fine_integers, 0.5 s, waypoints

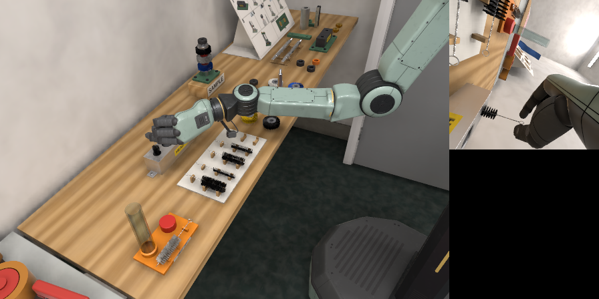R 600 523 133, 86 47 -20, -44 88 19, 5, tips 19 39 149, 21 74 150, 8 53 89, -13 49 80. Base. Camera -47 881 684, 54 -51 -67, -73 -68 -7
59980,52279,13341,-2801,17799,5013,508,1946,3901,14854,2128,7374,14980,808,5263,8935,-1320,4851,7965,0,0,0

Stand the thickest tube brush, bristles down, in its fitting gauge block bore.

53805,50062,12667,-2576,23432,5351,527,1963,3832,14876,2127,7354,14976,802,5222,8900,-1324,4895,7938,5,0,-2
